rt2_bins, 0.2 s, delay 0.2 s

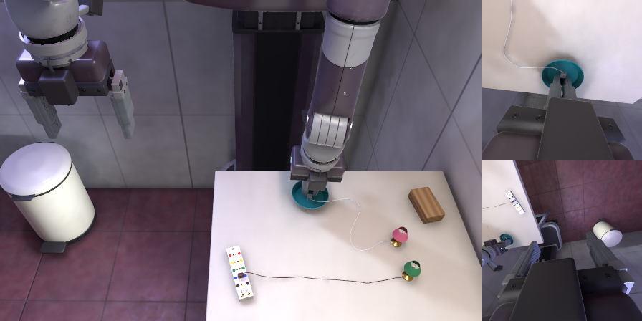R 471 -303 303, 0 0 -100, 0 -100 0, 94. L 363 45 21, -19 1 -98, -6 -100 0, 9. Camera 879 -89 703, -65 -1 -76, -1 100 -1

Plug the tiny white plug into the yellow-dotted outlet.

0 129 134 125 130 126 140 16 129 127 134 128 127 128 255
